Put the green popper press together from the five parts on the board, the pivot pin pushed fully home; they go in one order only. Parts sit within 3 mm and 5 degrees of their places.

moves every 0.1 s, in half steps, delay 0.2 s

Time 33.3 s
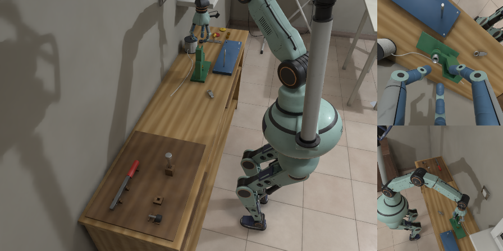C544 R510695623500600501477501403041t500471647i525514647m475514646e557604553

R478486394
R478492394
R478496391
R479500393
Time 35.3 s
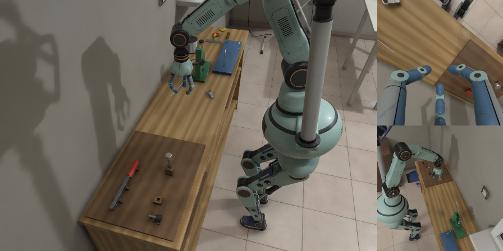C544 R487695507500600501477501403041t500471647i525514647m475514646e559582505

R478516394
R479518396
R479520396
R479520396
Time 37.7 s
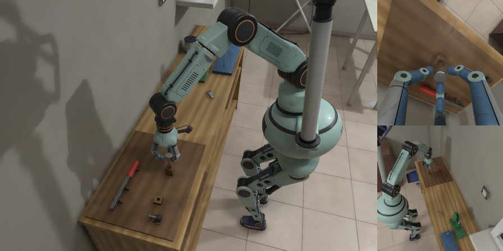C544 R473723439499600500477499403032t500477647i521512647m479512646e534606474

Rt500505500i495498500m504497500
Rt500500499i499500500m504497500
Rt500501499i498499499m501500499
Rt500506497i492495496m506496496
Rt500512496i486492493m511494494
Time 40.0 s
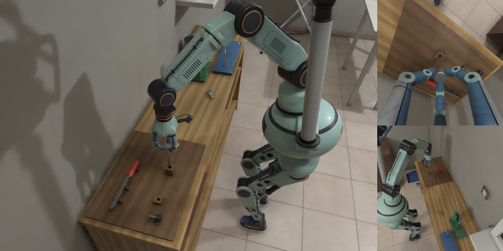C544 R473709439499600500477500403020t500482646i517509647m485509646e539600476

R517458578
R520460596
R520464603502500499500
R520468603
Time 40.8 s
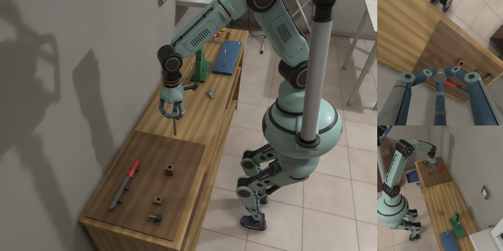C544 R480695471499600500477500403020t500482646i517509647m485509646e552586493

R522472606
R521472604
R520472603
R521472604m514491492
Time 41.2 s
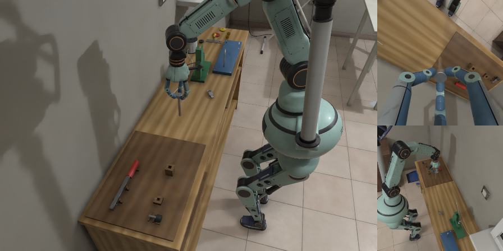C544 R484688495499600500477500403020t500482646i517509647m485509646e560581501

R521474604
R521474604
R520474603
R520474603
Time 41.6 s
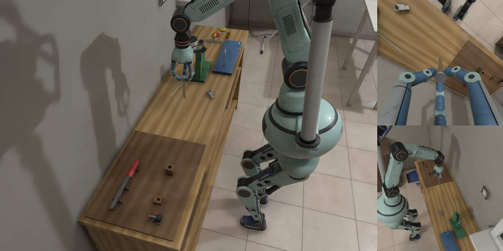C544 R488683515499600500477500403020t500482647i517509647m485509646e566579507

R520476606
R521476607
R521476607
R521478604
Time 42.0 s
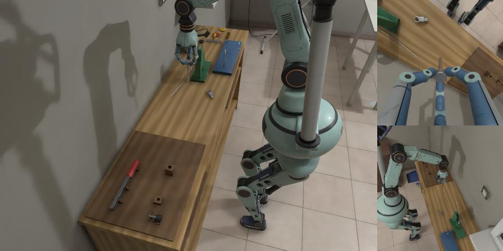C544 R493677540500600500477500403020t500482647i517509647m485509646e568579511

R520480603
R520480606
R520482606
R520484606
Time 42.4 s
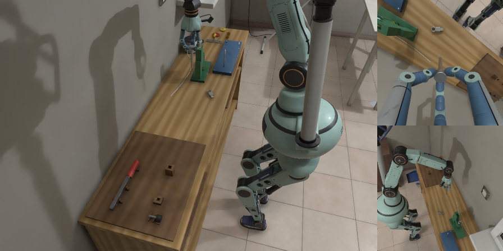C544 R498672564500600500477500403020t500482647i516509647m485509646e567580518

R520486606
R520490606
R522494609
R521502607
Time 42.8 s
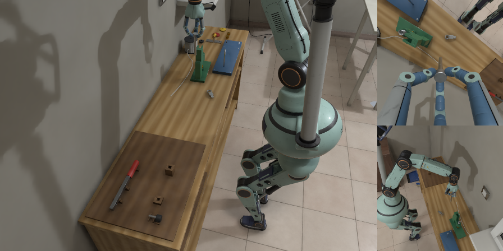C544 R503669587500600500477500403020t500482647i516509647m485509646e564585528

R521512604
R522524602
R521538597
R517548578
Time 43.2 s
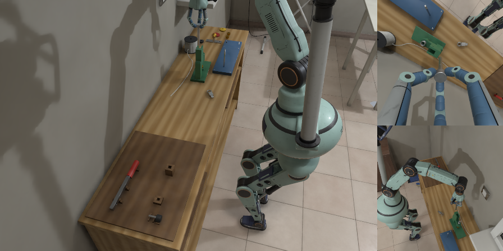C544 R507669608500600500477501403020t500482647i516509647m485509646e560593542

R513554554i484488490
R507546527
R503530508
R500516500
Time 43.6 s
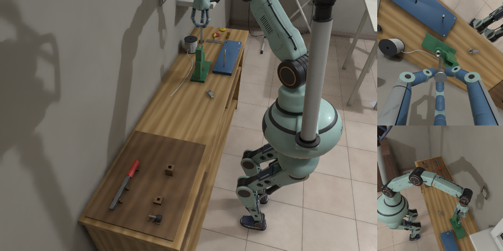C544 R511679628501600500477500403020t500482647i517509647m485509646e558604555

hold
hold
hold
R500504500501502502500
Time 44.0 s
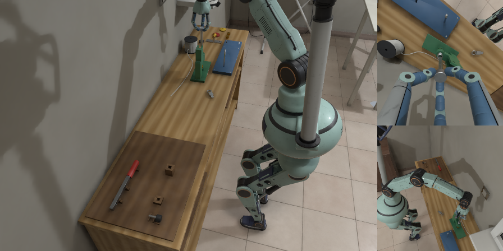C544 R511683629501600501477501403020t500482647i517509647m485509646e558605556

R500510500502502503500
R502512499
R500512500
R500518500
R500524500
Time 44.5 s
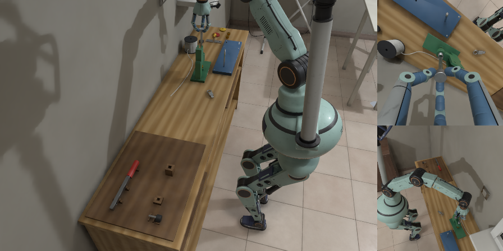C544 R511685629499600502476502403020t500482647i517509647m485509646e558605555

R500526500
R500524500
R500518500
R500514500
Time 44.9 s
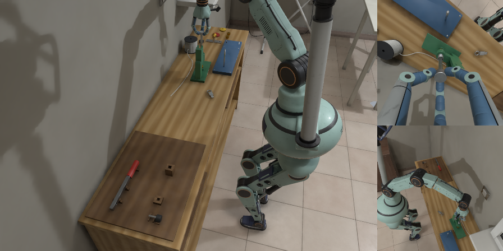C544 R511690629499600502476502403020t500482647i517509647m485509646e557606556

R500512500
R500512500
R500508500
hold
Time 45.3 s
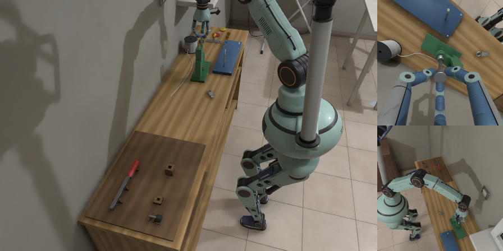C544 R512694629499600502476502403020t500482647i517509647m485509646e557607557

hold
hold
R500512500
R500528500
R500542500
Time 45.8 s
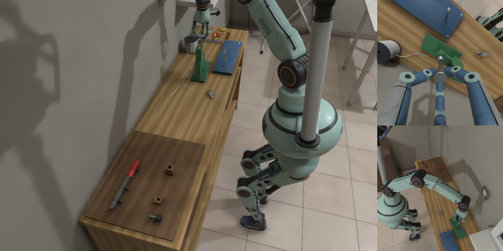C544 R512695629499600502476502403020t500482647i517509647m485509646e557607557

R500548500
R500548500
R500546500
R500534500
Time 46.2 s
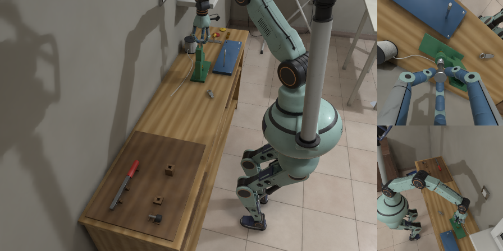C544 R512703629499600502476502403020t500482647i517509647m485509646e556610558

R499522498
R499510498
hold
hold
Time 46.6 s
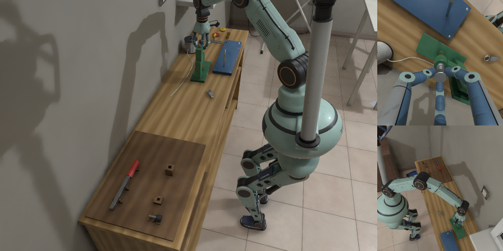C544 R512711629499600502476502403020t500482647i517509647m485509646e554612560

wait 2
R500500500t500507497i492494496m507495497
Rt500499500i499500500m501500500
Rt500498500i502501500m498501500
Rt500496500i503502500m497502500
Rt500490499i508505499m491505499
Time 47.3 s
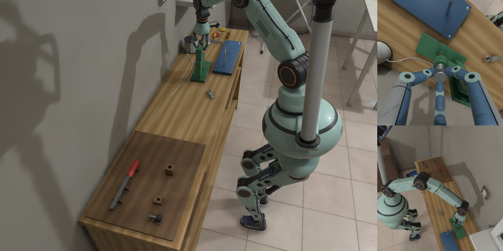C544 R511712628499600502476502403022t500481647i517509647m484509647e554613560

Rt500488500i510506500m489506500
Rt500491500i507505500m492505500
hold
Ri501501500
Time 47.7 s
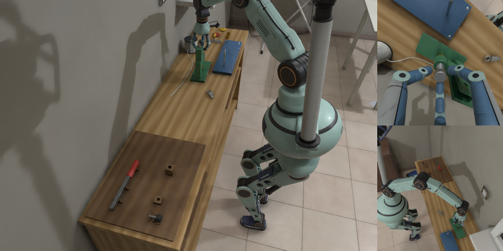C544 R511712628499600502476502403039t500472646i524513646m477513646e554613560

hold
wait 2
R500484500
R501464497
R499444488500502500500
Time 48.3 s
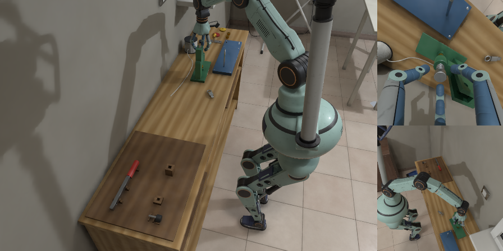C544 R511712628499600502476502403047t500468647i527516647m473516646e554613560

R496434476500506500500
R488436455499512498500
R482448435499518498500
R472466417499522498500
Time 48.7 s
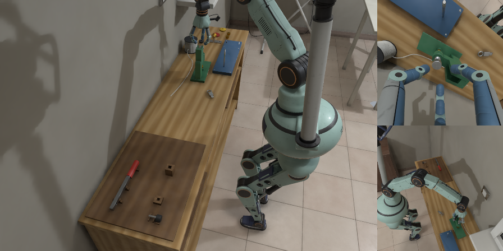C544 R511699625499600502473502404047t500468647i527516647m473516646e556607556

R466484405497524499500
R461498401497526499500t500501500
R459508402497526499500
R457514403497524499500
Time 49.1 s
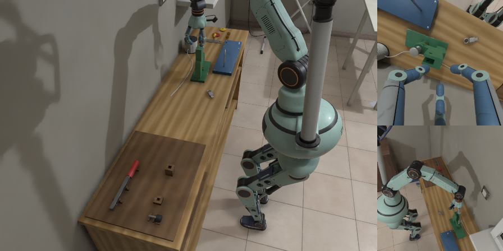C544 R505693609500600502459502409047t500468647i527516647m473516646e556597544

R457518403500524500500
R457520403500524500500
R460522404497524499500
R458524405497526499500
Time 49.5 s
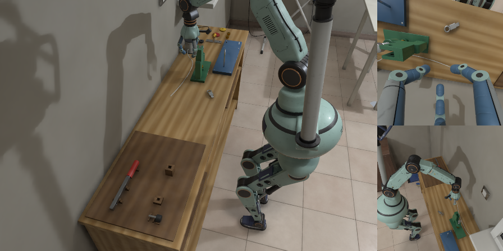C544 R495696585500600502441502420047t500469647i527516647m473516646e554593534

R457526406498524501500
R456526404498524501500
R458526405500524500500
R458528405500526500500
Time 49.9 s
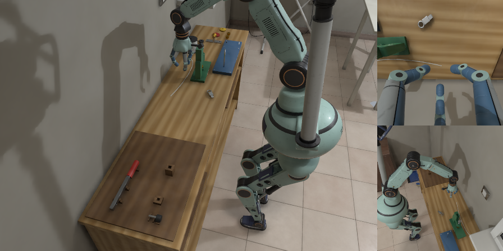C544 R486701564500600501427501432047t500469647i527516647m473516646e550592526

R457528406498526501500
R458528408498524501500
R457530406498524501500
R457530406498524501500
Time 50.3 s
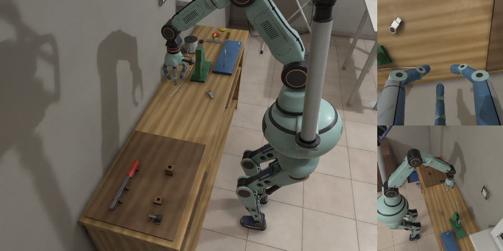C544 R477707543500600501415501447047t500469647i527516647m473516646e545594519

R458528408498526501500
R458528408498526501500
R457530406500524500500
R457532406500524500500
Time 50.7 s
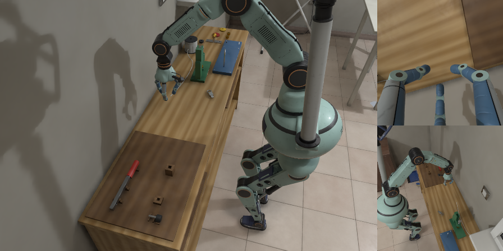C544 R468713525500600501408500462047t500469647i527516647m473516646e538598512

R458530408498524501500
R458530408499524503500
R457530406499526503500
R456532404498526501500
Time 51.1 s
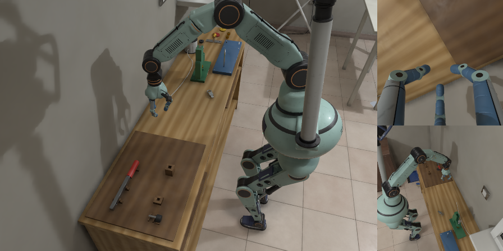C544 R458720502500600501402500482047t500469647i527516647m473516646e530606504

R456532404498524501500
R458530408498524501500
R457530406498524501500
R458530408499524503500
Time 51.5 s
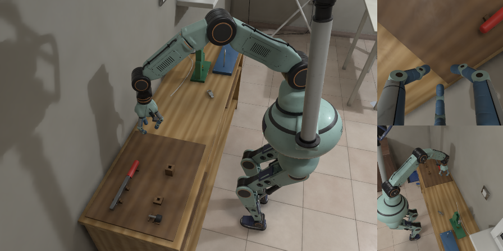C544 R449727481500600501400500501047t500469647i527516647m473516646e523616494

R458532408499524503500
R461530415498522501500
R467524428500520500500
R476516448501514502500
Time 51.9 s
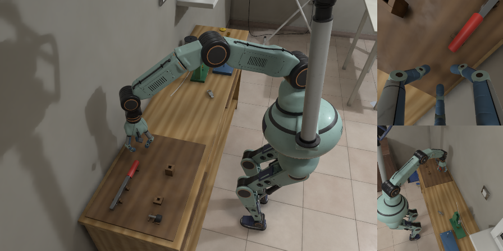C544 R440734461500600501402499519047t500469647i527516647m473516646e517631483

R484510470499508503500
R493506486
hold
hold
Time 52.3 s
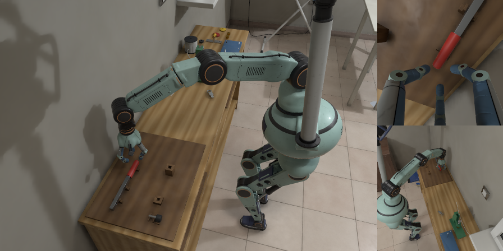C544 R435737451499600501404499528047t500469647i527516647m473516646e514645476

hold
B500502500
B500508500
B500515500
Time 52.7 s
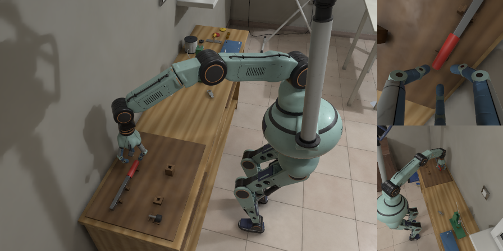C544 R435737451499600501404499528047t500469647i527516647m473516646e514645476

B500523500
B500528500
B500531500
B500532500
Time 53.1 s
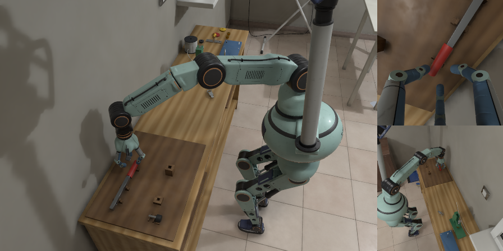C544 R433737444499600500404499528047t500469647i527516647m473516646e512645470

B500530500
B500525500
B500518501
B500511501
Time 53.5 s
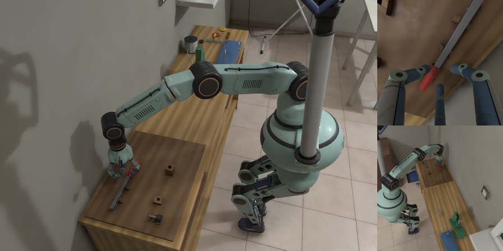C544 R429737430499600501404499528047t500469647i527516647m473516646e508645457

hold
hold
hold
hold
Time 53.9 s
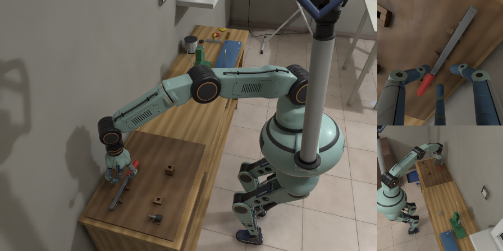C544 R428737426499600501404499528047t500469647i527516647m473516646e507645451

hold
R499512498
R500524500
R500532500
